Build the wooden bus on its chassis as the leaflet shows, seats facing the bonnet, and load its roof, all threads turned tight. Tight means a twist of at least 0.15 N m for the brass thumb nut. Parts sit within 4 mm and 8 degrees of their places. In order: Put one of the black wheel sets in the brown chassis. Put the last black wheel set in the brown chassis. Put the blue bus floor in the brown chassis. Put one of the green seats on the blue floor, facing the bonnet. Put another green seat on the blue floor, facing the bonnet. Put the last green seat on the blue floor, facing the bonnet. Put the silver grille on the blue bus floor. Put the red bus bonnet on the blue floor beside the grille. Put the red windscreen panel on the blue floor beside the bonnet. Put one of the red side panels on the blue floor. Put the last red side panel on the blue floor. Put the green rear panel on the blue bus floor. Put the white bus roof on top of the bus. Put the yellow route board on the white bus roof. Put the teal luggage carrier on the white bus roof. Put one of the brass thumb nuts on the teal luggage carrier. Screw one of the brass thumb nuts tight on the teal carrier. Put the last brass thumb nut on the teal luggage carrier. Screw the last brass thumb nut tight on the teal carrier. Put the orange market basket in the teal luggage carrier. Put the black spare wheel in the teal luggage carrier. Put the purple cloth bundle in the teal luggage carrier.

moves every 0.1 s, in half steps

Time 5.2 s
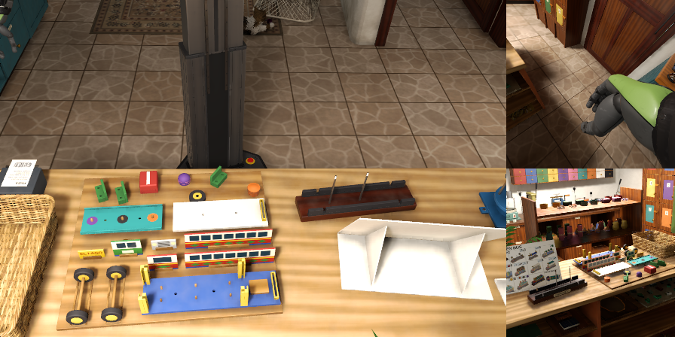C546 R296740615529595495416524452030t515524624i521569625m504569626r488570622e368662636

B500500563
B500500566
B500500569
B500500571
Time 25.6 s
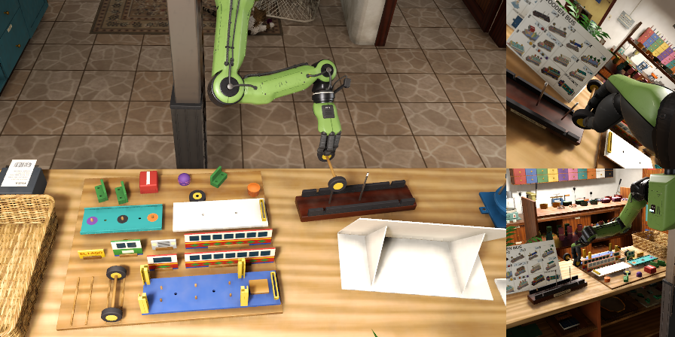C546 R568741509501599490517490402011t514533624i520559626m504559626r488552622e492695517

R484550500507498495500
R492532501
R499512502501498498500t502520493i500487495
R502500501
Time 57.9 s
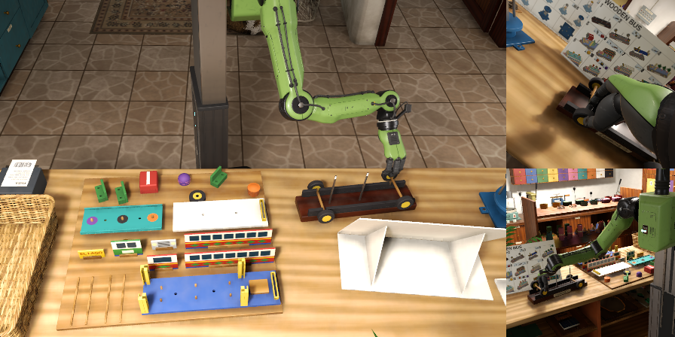C546 R626771520504600496520496402011t514535625i520560625m504560626r488555622e544721534

hold
hold
R499498502
hold
hold
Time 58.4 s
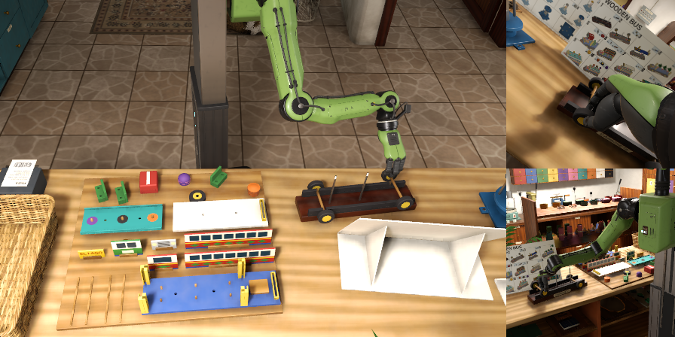C546 R626771520504600496520495402011t514535625i520560625m504560626r488555622e545721534

hold
R500502500
hold
R500504500
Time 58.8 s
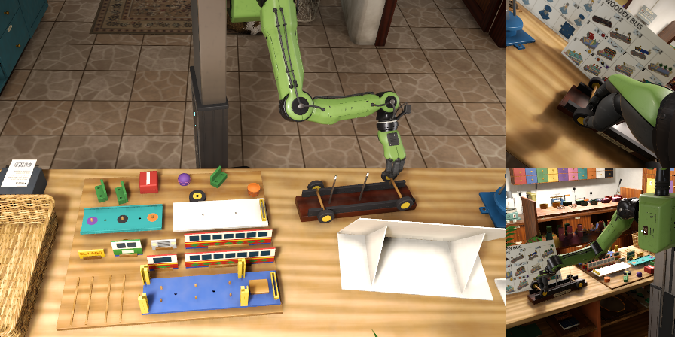C546 R626771520504600496520496402011t514535625i520560625m504560626r488555622e545722534

R500506500e500508500
R500506500e501512498
R500506500e501510498
R500506500e500508500
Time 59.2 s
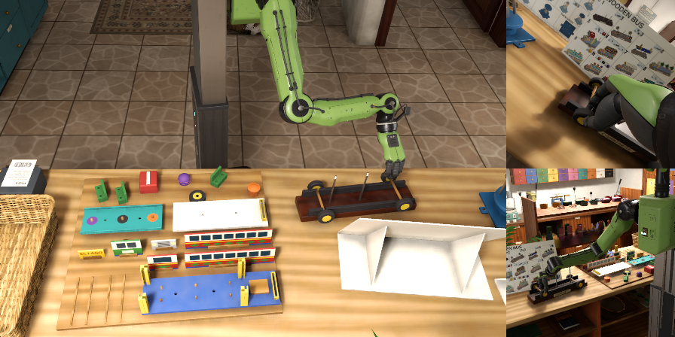C546 R626773520504600496520496402011t514535625i520560625m504560626r488555622e545723534

R499508502e500510500
R499510502e500510500
R500510500e500510500
R500510500e500508500
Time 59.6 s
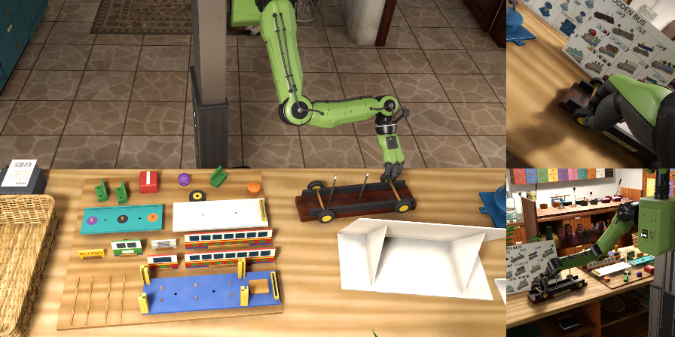C546 R626775520504600496520496402011t514535625i520560625m504560626r488555622e545725534

R500508500e500508500
R500506500e500508500
R500506500e500506500
R500504500e500506500
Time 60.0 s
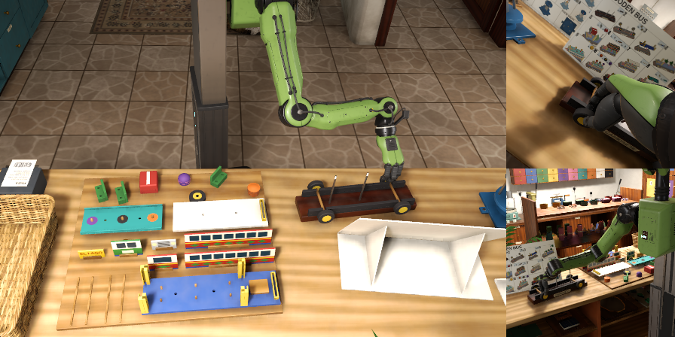C546 R626776520504600496520496402011t514535625i519560625m504560626r488555622e545727534

R500504500
hold
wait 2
Rt500510497i501494498m500496498
Rt500501500i500500501m500500501
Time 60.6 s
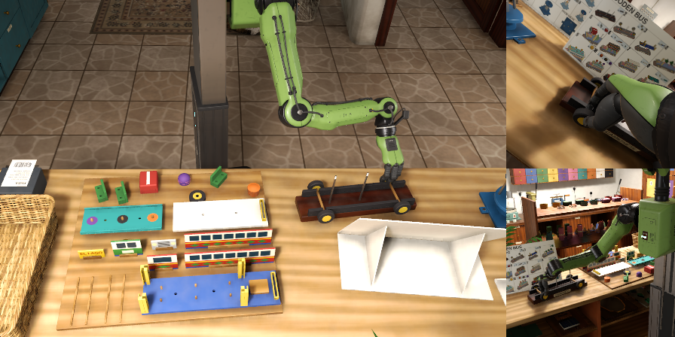C546 R626777520504600496520495402011t514534625i520560625m504560625r488555622e545727534

Rt500499500i500502500m500502500r500502500
Rt500498500i499503500m500503500r500503500
Rt500497499i499504499m500505499r500505500
Rt500493499i500507500m500508500r500509500
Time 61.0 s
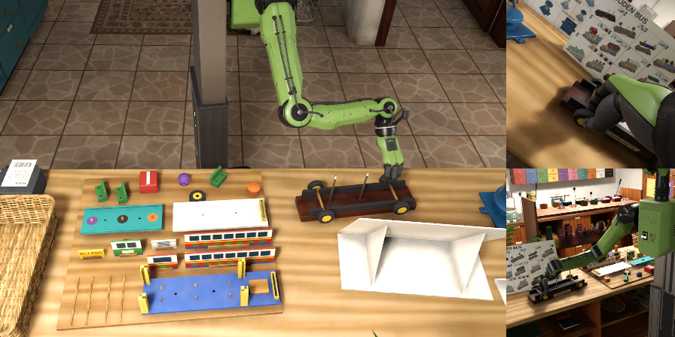C546 R626777520504600496520496402017t514531625i519562625m504562624r488559622e545728534

Ri501508500m500508501r500509500
Rt501497500i502509501m500508502r500507500
Ri502509501
Rm500506501
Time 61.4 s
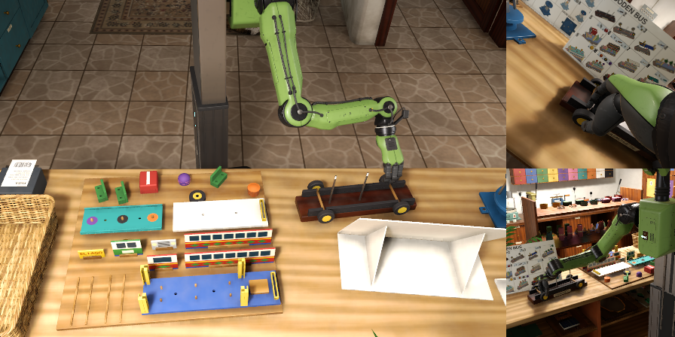C546 R626776520505600496520495402026t515526624i521568625m504567625r487567622e545727534

Ri501506501m500505501
Rm500505502
Rm500505502
Ri500501501
Rm500504502
R500500500i500499500
